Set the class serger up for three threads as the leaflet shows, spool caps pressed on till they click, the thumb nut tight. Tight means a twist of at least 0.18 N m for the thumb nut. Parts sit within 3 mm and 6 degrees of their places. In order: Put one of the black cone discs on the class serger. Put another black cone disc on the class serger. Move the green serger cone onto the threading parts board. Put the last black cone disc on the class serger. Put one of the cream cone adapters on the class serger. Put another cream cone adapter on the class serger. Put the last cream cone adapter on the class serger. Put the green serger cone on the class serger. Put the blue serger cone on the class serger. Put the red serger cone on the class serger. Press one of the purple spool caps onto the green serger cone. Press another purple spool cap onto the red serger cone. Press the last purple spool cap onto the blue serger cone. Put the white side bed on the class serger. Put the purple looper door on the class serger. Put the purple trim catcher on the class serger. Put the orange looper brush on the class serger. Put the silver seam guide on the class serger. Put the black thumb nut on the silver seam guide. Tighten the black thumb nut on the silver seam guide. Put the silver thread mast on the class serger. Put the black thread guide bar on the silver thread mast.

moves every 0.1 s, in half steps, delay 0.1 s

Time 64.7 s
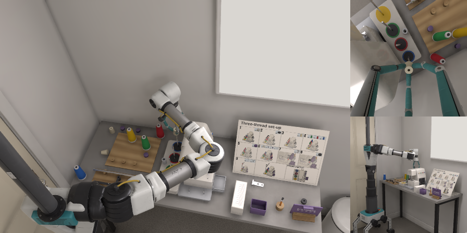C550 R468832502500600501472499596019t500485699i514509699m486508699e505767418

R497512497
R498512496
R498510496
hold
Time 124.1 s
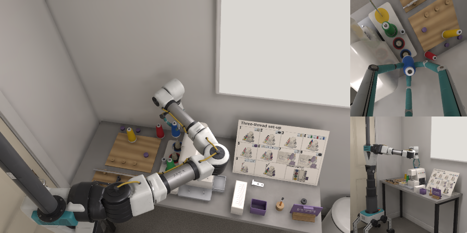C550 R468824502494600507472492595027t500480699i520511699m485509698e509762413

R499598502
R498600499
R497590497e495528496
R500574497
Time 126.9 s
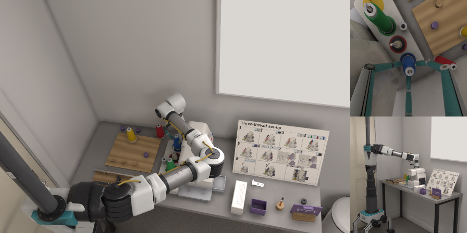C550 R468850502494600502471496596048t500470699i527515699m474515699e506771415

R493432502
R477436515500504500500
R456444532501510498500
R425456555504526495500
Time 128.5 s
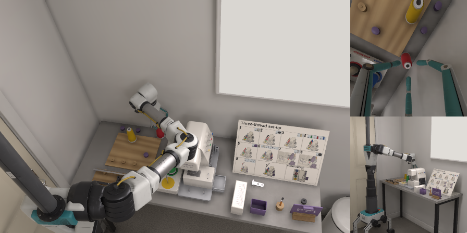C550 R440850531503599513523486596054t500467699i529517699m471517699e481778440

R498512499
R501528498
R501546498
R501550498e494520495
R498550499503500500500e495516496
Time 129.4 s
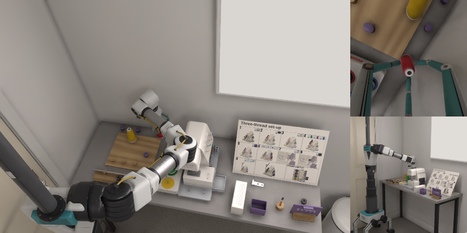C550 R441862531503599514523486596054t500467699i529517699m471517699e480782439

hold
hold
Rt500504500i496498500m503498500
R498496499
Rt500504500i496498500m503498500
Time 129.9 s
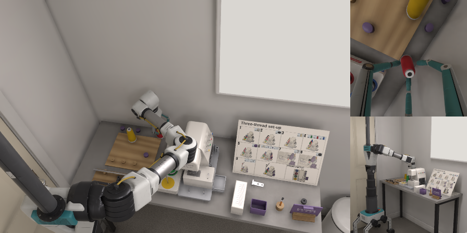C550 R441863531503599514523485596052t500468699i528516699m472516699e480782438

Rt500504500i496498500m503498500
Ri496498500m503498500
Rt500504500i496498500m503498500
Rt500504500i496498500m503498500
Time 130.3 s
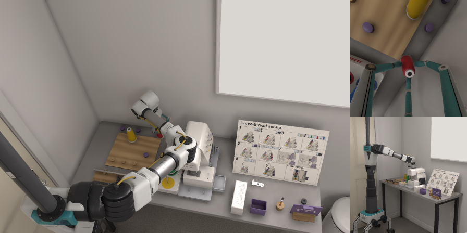C550 R441863531503599514523485596040t500473699i523513699m476514699e480782439

Ri496498500m503498500
Rt500504500i496498500m503498500
Rt500499500i501500500m503499500
Ri501500500m503498500
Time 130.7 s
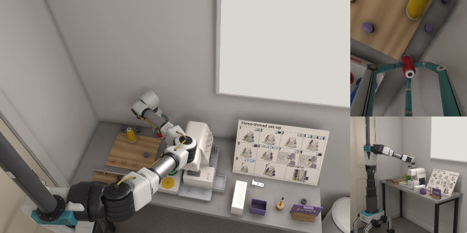C550 R441863531503599514523485596033t500477699i519512699m479511699e480782439

Rt500505499i493495498m506497499
Rt500511497i485491495m512493496
Rm511494496
Rt500511497i485491495m513493495
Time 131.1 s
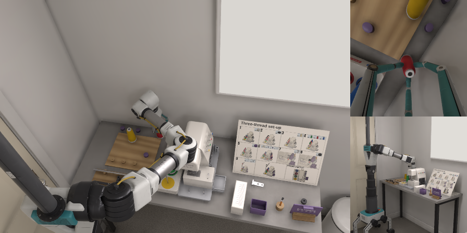C550 R441863531503599514523485596030t500478699i518511699m482510699e480782439

hold
hold
R500478497
R502454494
R514422483500496500500
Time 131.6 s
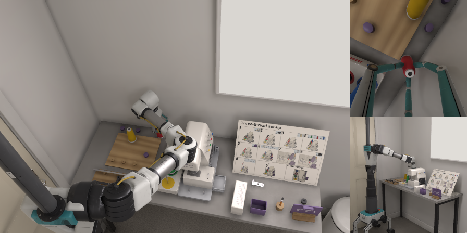C550 R441861531503599514523485596029t500478699i518511699m482510698e480782439

R525400466500488500500
R531382446498476499500
R530376431497466500500
R525376415497456500500t500512497i484489494m515493495e574440450
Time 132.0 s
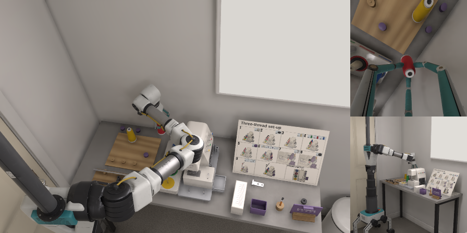C550 R445846525502599515515485598029t500478699i518511699m482510698e487777435

R524384404497450500500t500514496i482488493m517491494
R531398389497448500500t500515495i479487492m519490493
R540414381497450500500m518490493
R552430375497460500500
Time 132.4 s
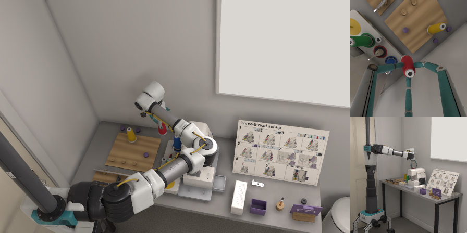C550 R449827510498599514488485598029t500479698i518511699m483510698e500768425

R560446376498470499500
R559462389
R553474406
R537492435
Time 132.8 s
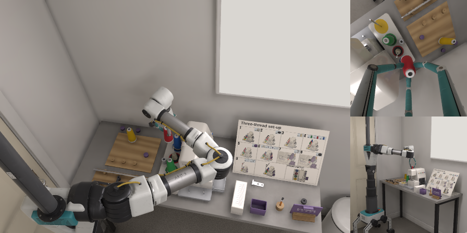C550 R459819490496599514472485595028t500479698i518511699m483510698e512761408

R522504461t500509498i486490495m512494496
R508508481
hold
R498500496499500502500
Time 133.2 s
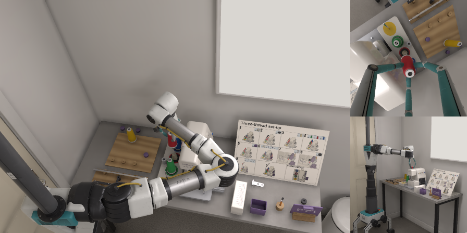C550 R463819484496599514472486595029t500478699i518511699m483510698e516759399

hold
hold
hold
R498518499
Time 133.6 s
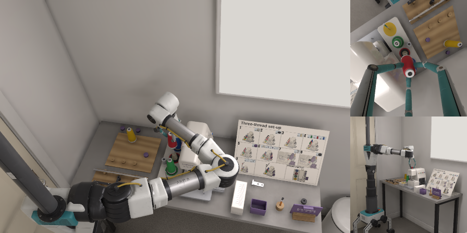C550 R463820483496599513472486595029t500478699i518511699m483510698e516759398

R498542499498500499500
R498572499
R497590500
R497600497e498526493
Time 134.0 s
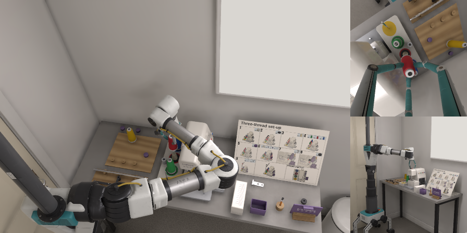C550 R463827484496599512472487595029t500478699i518511699m483510698e516761398

R497602497e498524493
R497590497
R497574497
R497554497
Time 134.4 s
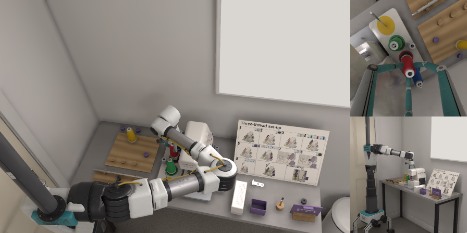C550 R463844484496599512472488595029t500478699i518511699m483510698e515765398

R498538496
R498520499
hold
hold
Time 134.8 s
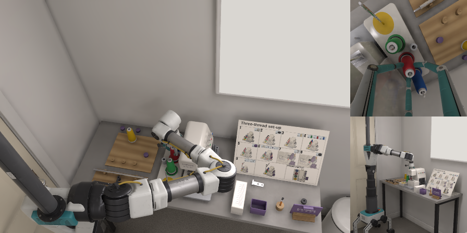C550 R463851484496599512472487595029t500478699i518511699m483510698e515768398

hold
Rt500508498i489493496m509495497
Rt500503499i496498499m503498499
Rt500499500i501500500m499500500
Rt500499500i501500500m499501500
Rt500498500i502501500m499501500
Rt500498500i502501500m498501500
Rt500495500i505503500m495503500
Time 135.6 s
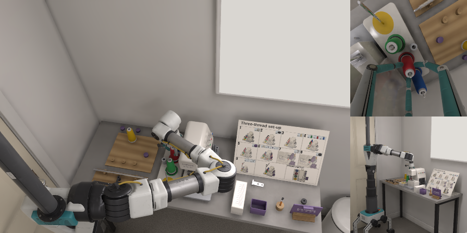C550 R463851484496599512472487595034t500476699i520512699m480511699e515768398

Ri505502500
Rt500497501m496502501
R497488497t500500501i500499500m500500501
R497468497
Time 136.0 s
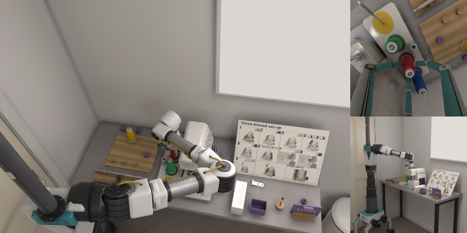C550 R463851484496599512472487595045t500471699i525515699m475514699e515768398

R497448497t500501500m501500500
R497436497
R484440500498498499500
R461452507498496499500
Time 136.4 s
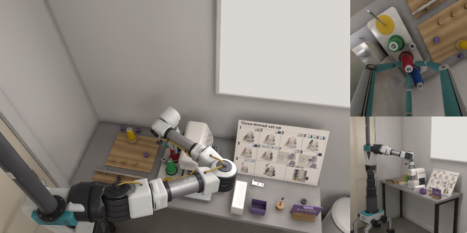C550 R463843484496599513472487595043t500472700i524514699m476514700e515766398

R431474516496494499500
R401502530493490497500e456528586
R380534539491488495500e437542606
R375566546489484494500e422552612
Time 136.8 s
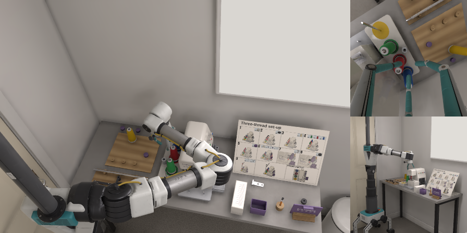C550 R452840487497599510468490594043t500472700i524514699m476514700e512768405

R378588543489484494500
R384602535489484494500
R395604525491486495500
R411592518494488498500
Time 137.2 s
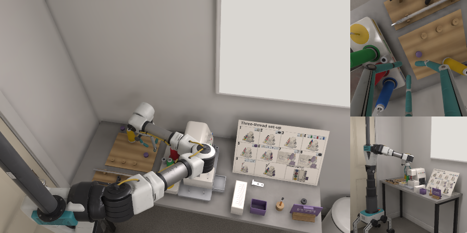C550 R432855493499600502459498591043t500472700i524514699m476514700e498777424

R433574510496492499500
R458556504
R477540500
R491524498
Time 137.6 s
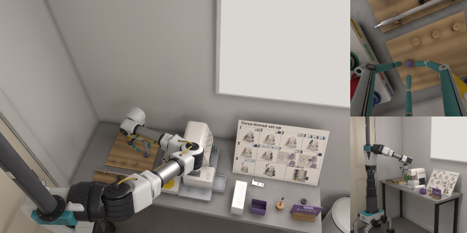C550 R422867495500600499455501589043t500472700i524514699m476514700e487785431

hold
hold
hold
R500510500501498498500
R499524502
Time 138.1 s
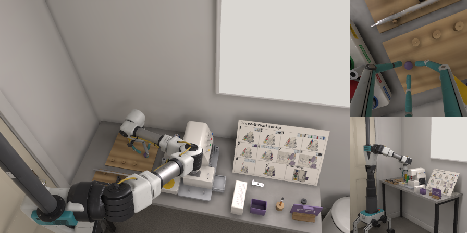C550 R421870495500600499455500589043t500472700i524514699m476514700e486787431

R500534500
R498534499
R498524499
R497512497
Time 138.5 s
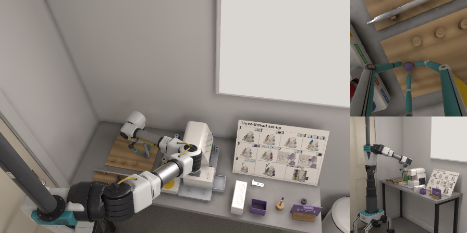C550 R422874496501600500454501589043t500472700i524514699m476514700e485788431

hold
hold
hold
Rt500505500i496498500m504497500
hold
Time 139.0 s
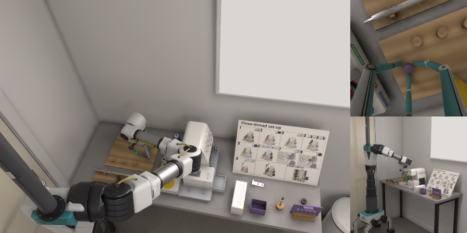C550 R422876496501600500454500589043t500472700i524514699m476514700e485789431

Rt500505500i496498500m504497500
Rt500505500i496498500m504497500
Rt500505500i496498500m504498500
Rt500505500i496498500m504498500
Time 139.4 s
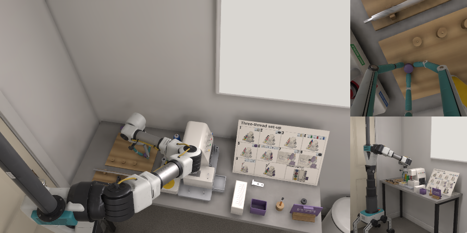C550 R422876496501600500454500589030t500479700i519511699m481511700e485789431

Rt500505500i496498500m504498500
Rt500501500i499499500m501499500
R498498499t500506498i493496497m508495497
Rt500511495i486492494m514492494
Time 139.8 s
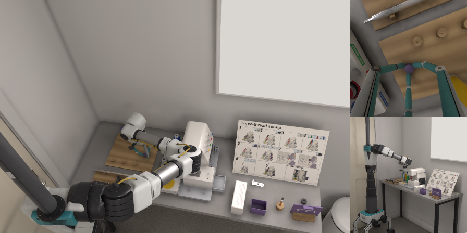C550 R422876496500600500454500589024t500482700i517510700m484509700e485789431

Rt500514495i482490493m518490493
hold
Rt500512496m518489493
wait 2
R500484497
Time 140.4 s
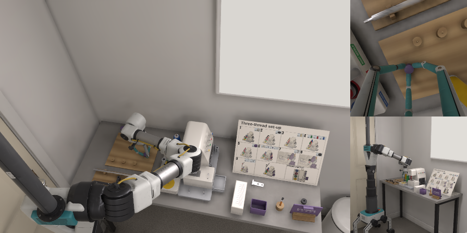C550 R422876496501600500454500589021t500484699i515509699m485509699e485789431

R504470495e514482499
R516450490e528472491
R531438481e541464482
R545414470
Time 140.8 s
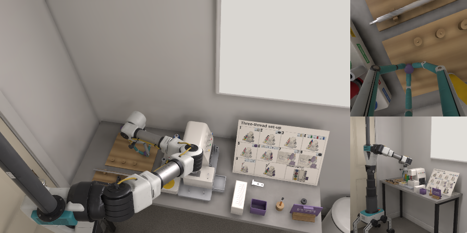C550 R423871495501600500454500589021t500484699i515509699m485509699e486787431

R553394460
R556380450500500500500
R558376441
R565386429
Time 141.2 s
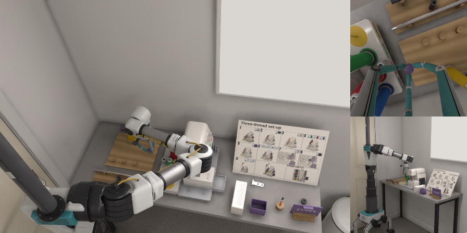C550 R432854489500600501454499589021t500484699i515509699m485509699e496779425

R576400420500500500500
R589418413
R596434413499500502500
R591452422i483492494
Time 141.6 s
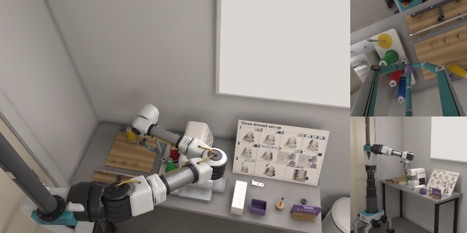C550 R445839476500600502454498589021t500485698i515508699m485509699e508770412

R579468435t500511497i482496494m518489493
R552488455
R531502471
R514508486
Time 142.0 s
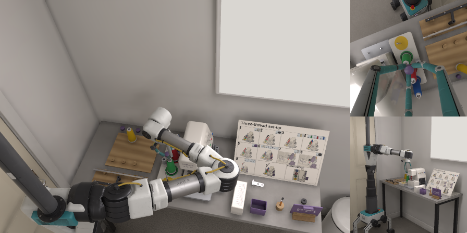C550 R458834466499600501454499589020t500486698i514508698m483510700e517762396

Rt500505499i489499497m514491495
hold
Ri489499497
Rm517491493
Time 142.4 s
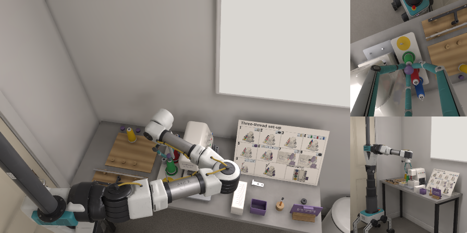C550 R459835465499600501454499589021t500485699i514508698m483509700e518762394

hold
R497500497501500498500
R494504498501500496500
R493508497
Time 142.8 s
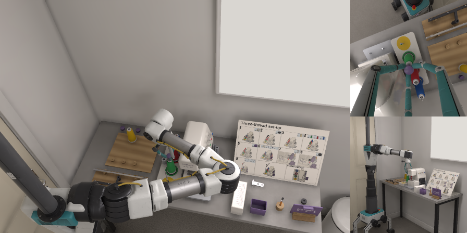C550 R459835465500600501454499589021t500485699i514509698m483509699e518762394

R491510495501500496500
R494512495501500496500
R495512496i490499497m517492494
R497512497
